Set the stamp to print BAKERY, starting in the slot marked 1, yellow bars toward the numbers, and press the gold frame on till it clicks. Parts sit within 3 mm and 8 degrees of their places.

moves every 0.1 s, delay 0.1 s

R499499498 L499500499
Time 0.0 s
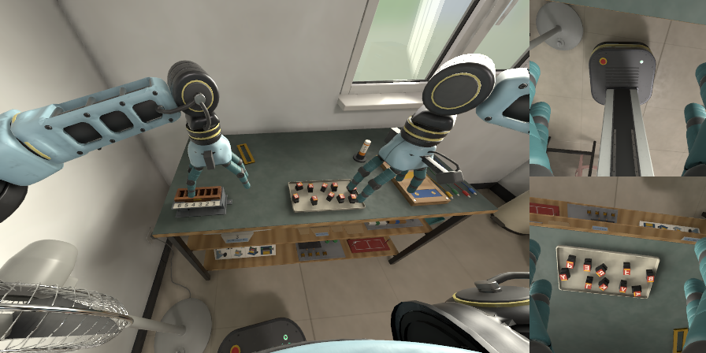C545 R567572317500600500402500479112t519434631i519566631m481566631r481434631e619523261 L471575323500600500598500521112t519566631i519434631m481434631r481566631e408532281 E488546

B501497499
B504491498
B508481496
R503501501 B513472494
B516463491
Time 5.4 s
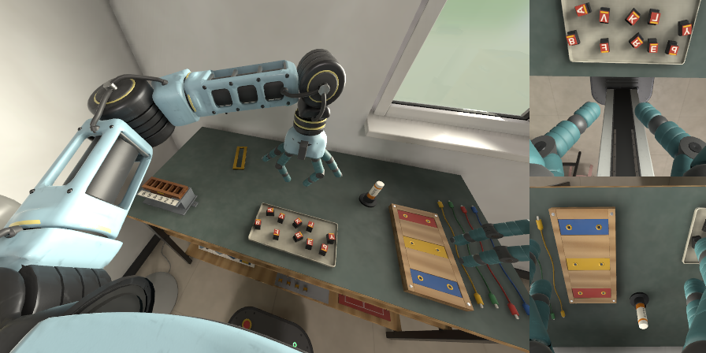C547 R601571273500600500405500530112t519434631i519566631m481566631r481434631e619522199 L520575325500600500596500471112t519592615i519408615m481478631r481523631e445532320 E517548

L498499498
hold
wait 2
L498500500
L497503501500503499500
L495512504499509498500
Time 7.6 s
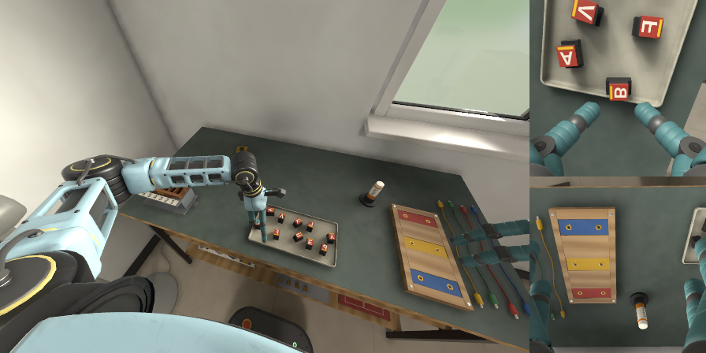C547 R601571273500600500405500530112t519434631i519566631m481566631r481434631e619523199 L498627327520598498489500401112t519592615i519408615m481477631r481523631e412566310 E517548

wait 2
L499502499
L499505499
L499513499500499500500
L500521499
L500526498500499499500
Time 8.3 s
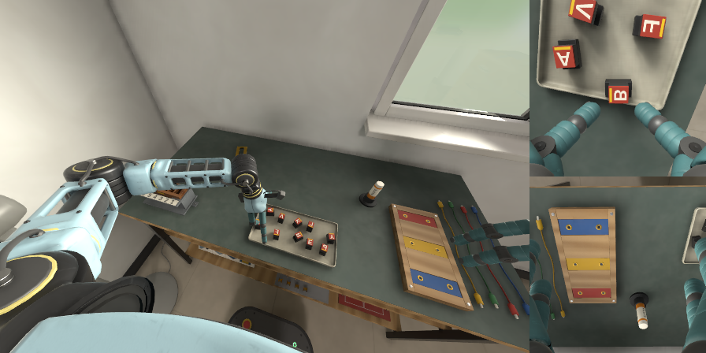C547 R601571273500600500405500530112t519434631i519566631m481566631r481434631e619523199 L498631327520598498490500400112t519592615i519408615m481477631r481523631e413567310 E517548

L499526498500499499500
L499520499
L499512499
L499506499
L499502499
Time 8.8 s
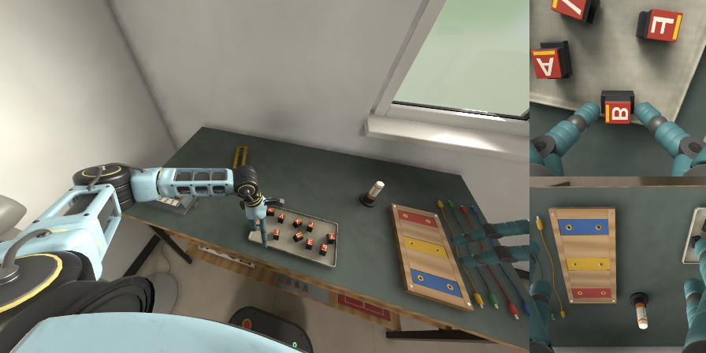C547 R601571273500600500405500530112t519434631i519566631m481566631r481434631e619523199 L498640327521598498491500400112t519592615i519408615m481477631r481523631e414570309 E517548

hold
hold
Lm500509501r500491501
hold
Lm500509501r500491501
Lm500511500r500490500
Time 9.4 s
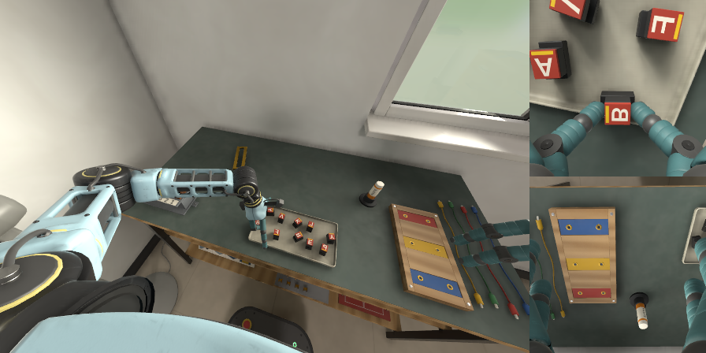C547 R601571273500600500405500530112t519434631i519566631m481566631r481434631e619523199 L498640327521598498491500400112t519592615i519408615m481483633r481517633e414570309 E517548

Lm500512499r500489499
Lm500513498r500487498
Lm500513497r500487497
hold
Lm500513496
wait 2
R500500499 L500497499
R501500498 L500490499
R502499497 L498474500501498500500
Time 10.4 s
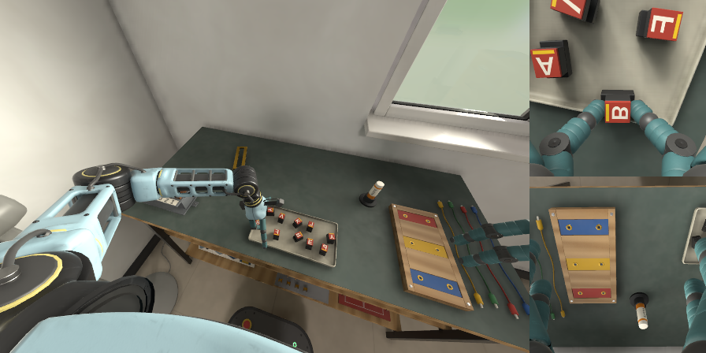C547 R601571273500600500405500530112t519434631i519566631m481566631r481434631e619523199 L498639327521598498491500400112t519592615i519408615m481484635r481517635e414570309 E517548

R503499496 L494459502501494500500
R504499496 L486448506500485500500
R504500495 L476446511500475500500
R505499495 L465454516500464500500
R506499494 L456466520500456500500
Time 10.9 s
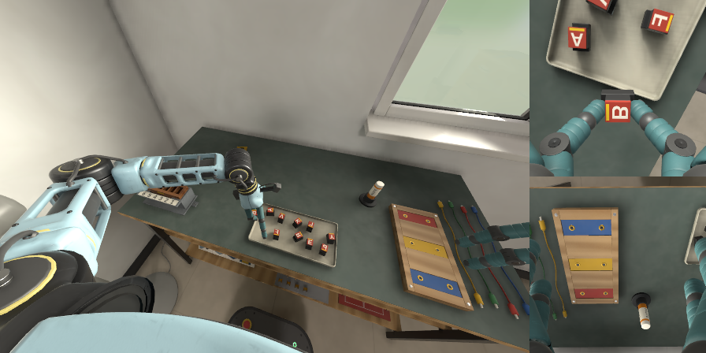C547 R603571272500600500405500530112t519434631i519566631m481566631r481434631e619524197 L490618331521598505519501402112t519592615i519408615m481484635r481517635e405561307 E517548

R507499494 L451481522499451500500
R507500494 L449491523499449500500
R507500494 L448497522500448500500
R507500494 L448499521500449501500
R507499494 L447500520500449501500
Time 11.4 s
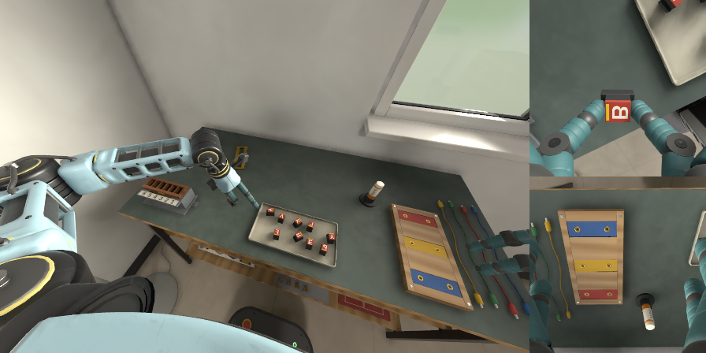C547 R607571270500600500405500530112t519434631i519566631m481566631r481434631e618524194 L470612340514598517579500438112t519592615i519408615m481484635r481517635e393556297 E517548

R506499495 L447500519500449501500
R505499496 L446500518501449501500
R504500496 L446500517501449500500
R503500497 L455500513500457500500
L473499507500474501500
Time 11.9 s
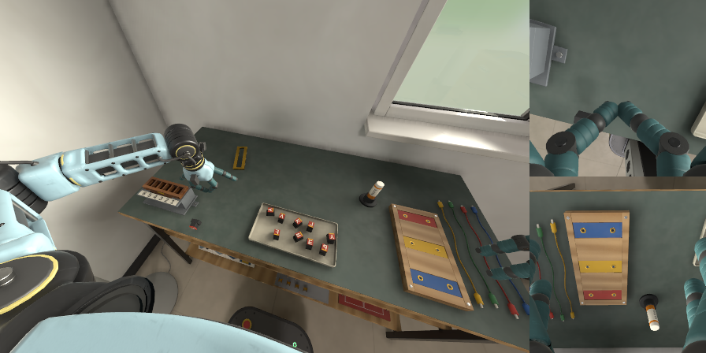C547 R609571268500600500405500530112t519434631i519566631m481566631r481434631e617524192 L446613349498598521599499513112t519592615i519408615m481493632r481507632e387553289 E517548

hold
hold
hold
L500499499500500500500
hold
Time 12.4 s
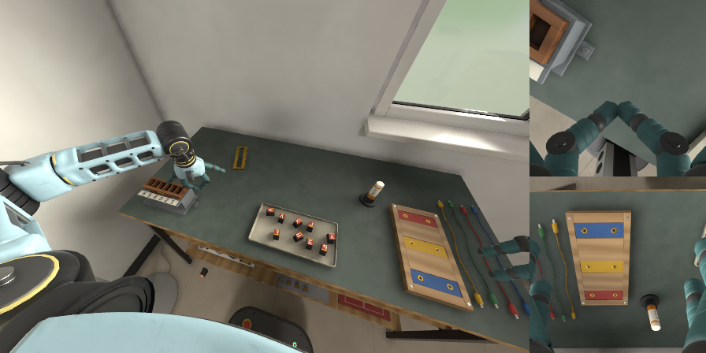C547 R610571268500600500405500530112t519434631i519566631m481566631r481434631e617524192 L441613350494598520596500528112t519592615i519408615m481493632r481507632e387553289 E517548

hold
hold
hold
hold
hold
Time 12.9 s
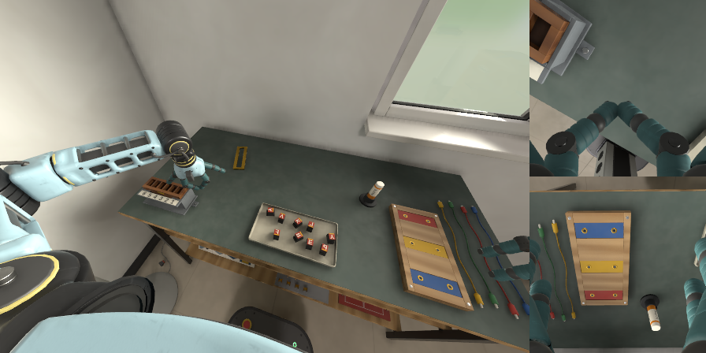C547 R610571268500600500405500530112t519434631i519566631m481566631r481434631e617524192 L441612350494598520596500529112t519592615i519408615m481493632r481507632e387553289 E517548

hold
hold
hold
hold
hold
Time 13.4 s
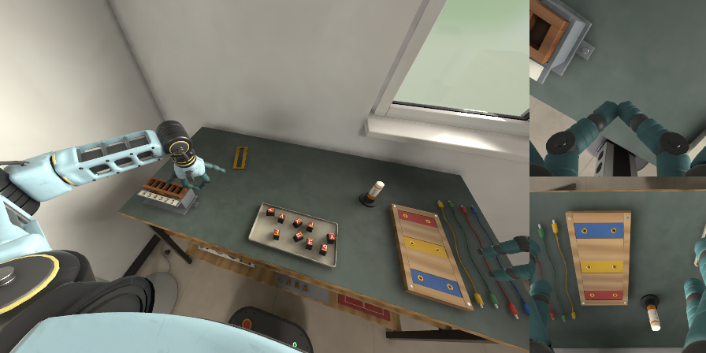C547 R610571268500600500405500530112t519434631i519566631m481566631r481434631e617524192 L441612350494598520596500529112t519592615i519408615m481493632r481507632e387553289 E517548

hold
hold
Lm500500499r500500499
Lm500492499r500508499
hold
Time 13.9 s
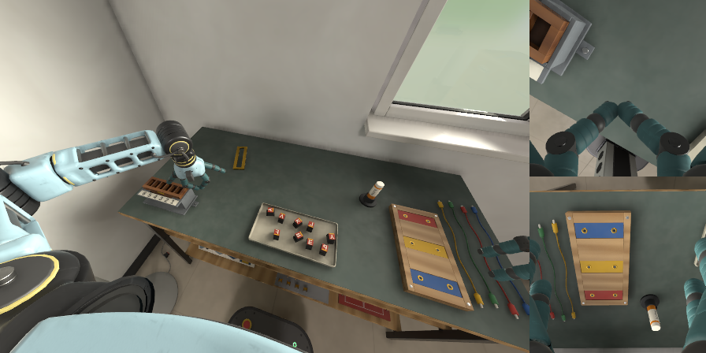C547 R610571268500600500405500530112t519434631i519566631m481566631r481434631e617524192 L441612350494598520596500529112t519592615i519408615m481492631r481509632e387553289 E517548

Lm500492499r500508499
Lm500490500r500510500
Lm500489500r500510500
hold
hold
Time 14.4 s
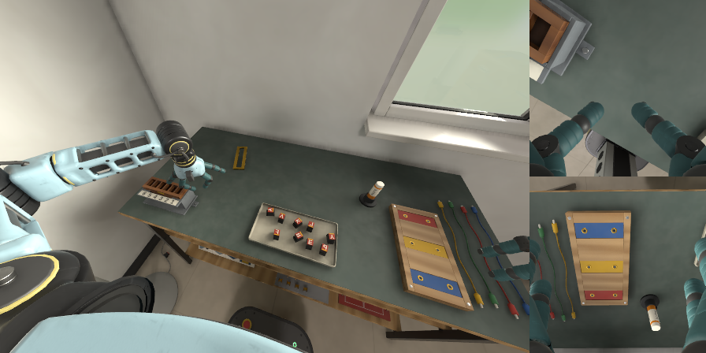C547 R610571268500600500405500530112t519434631i519566631m481566631r481434631e617524192 L441612350494598520596500529112t519592615i519408615m481478631r481522631e387553289 E517548

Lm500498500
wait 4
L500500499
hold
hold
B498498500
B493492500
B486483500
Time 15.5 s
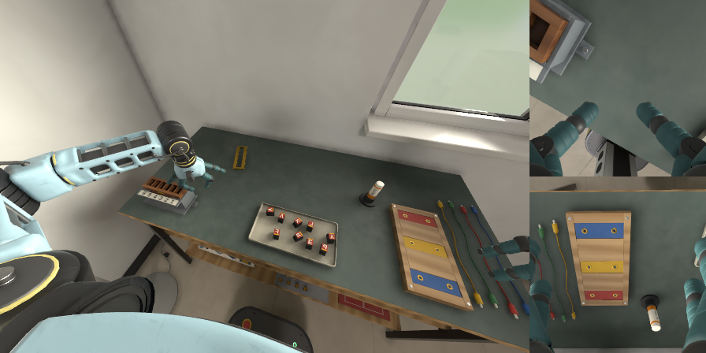C547 R610571268500600500405500530112t519434631i519566631m481566631r481434631e618523191 L441613350494598520596500529112t519592615i519408615m481476631r481524631e388553288 E517548

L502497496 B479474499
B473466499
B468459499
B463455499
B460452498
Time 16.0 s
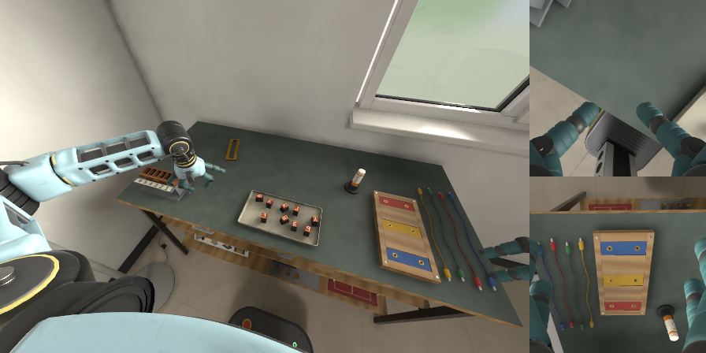C547 R610571268500600500405500530112t519434631i519566631m481566631r481434631e615523194 L441613350494598520596500529112t519592615i519408615m481476631r481524631e385553292 E517548

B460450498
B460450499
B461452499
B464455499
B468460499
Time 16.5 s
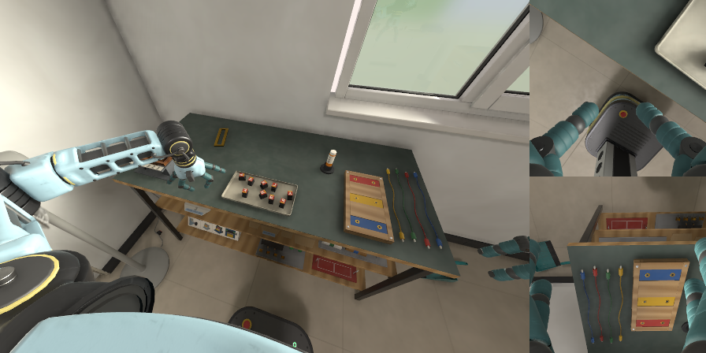C547 R610571268500600500405500530112t519434631i519566631m481566631r481434631e617524193 L441612351494598520596500529112t519592615i519408615m481476631r481524631e387553290 E517548

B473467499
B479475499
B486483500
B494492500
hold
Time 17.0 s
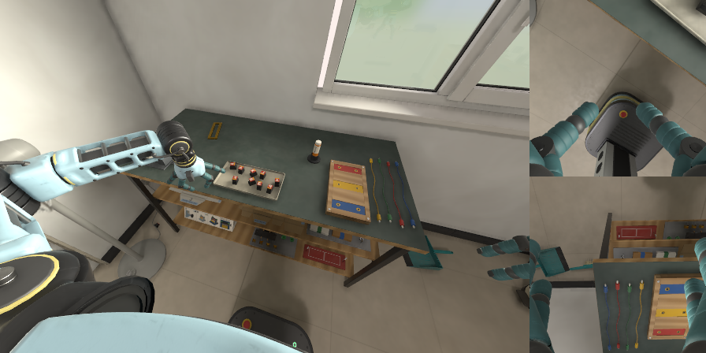C547 R609571269500600500405500530112t519434631i519566631m481566631r481434631e616524194 L441612351494598520596500529112t519592615i519408615m481476631r481524631e386553291 E517548

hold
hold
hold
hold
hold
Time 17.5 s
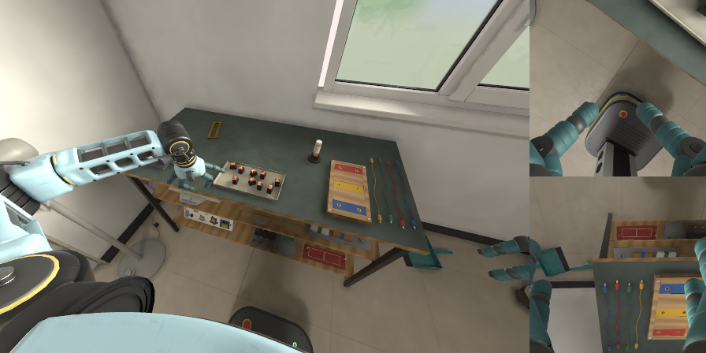C547 R610571268500600500405500530112t519434631i519566631m481566631r481434631e617524192 L441612350494598520596500529112t519592615i519408615m481476631r481524631e387553289 E517548

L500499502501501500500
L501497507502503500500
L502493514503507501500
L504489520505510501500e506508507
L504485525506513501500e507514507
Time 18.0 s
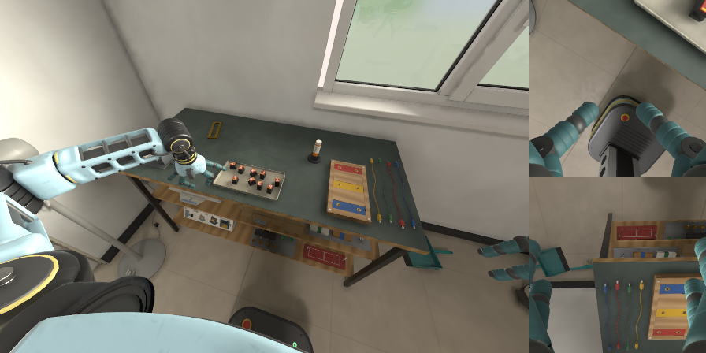C547 R610571268500600500405500530112t519434631i519566631m481566631r481434631e617524192 L442610355495597524598500521112t519592615i519408615m481476631r481524631e388554291 E517548

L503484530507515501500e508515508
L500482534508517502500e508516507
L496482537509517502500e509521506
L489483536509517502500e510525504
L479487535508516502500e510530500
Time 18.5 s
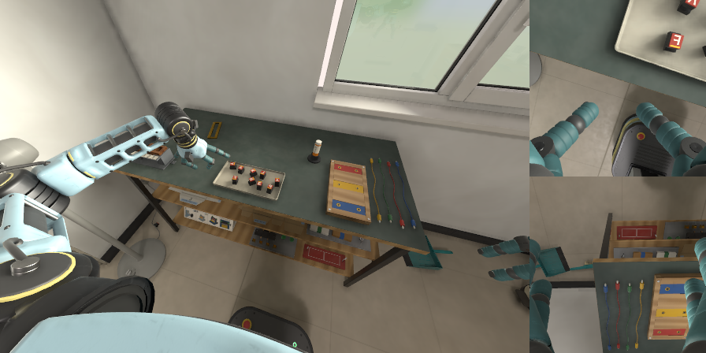C547 R610571268500600500405500530112t519434631i519566631m481566631r481434631e617524192 L442602371500594535600502496112t519592615i519408615m481476631r481524631e392562294 E517548

L466494531507514503500e509532496
L451504525505511503500e508535491
L436515516502508504500e507537485
L422528504499506504500e507538480
L410540488496504505500e506537474
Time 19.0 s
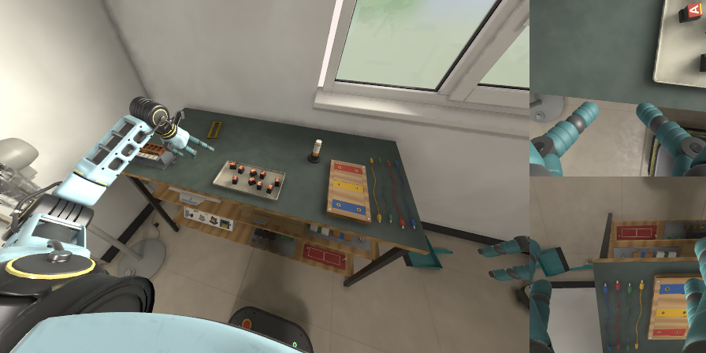C547 R610571268500600500405500530112t519434631i519566631m481566631r481434631e617524192 L419605381503592540597506478112t519592615i519408615m481476631r481524631e396577289 E517548

L401552470492502505500e504534469
L397560452489500505500e503531465
L398564434487498504500e502527462
L404564419485498503500e501523460
L413560408484497503500e501518460
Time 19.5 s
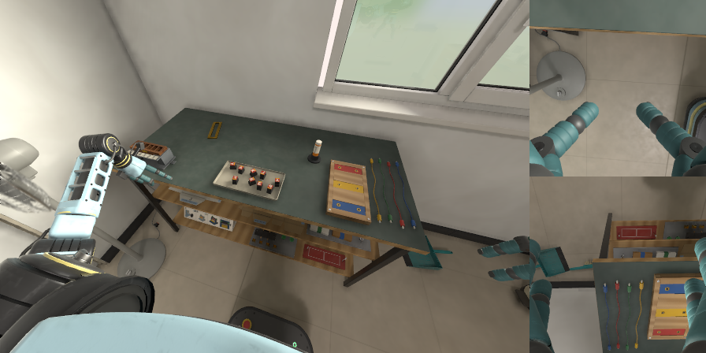C547 R610571268500600500405500530112t519434631i519566631m481566631r481434631e617524192 L375631359500597525597506476112t519592615i519408615m481476631r481524631e397591273 E517548

L424553403485497502500e500514461
L436543404486497501500e500510464
L449534410487498501500e500507468
L461525422489498500500e500504474
L473518439491498500500e500502480
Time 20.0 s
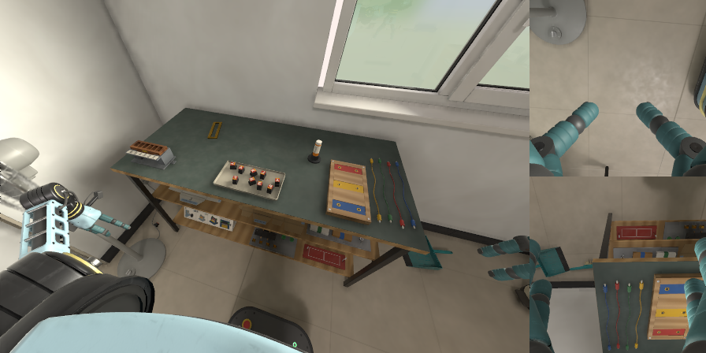C547 R610571268500600500405500530112t519434631i519566631m481566631r481434631e618524193 L346652315501600504598500478112t519592615i519408615m481476631r481524631e397596258 E517548

L483511459e500501487
L492505478496499501500
hold
hold
L500499500
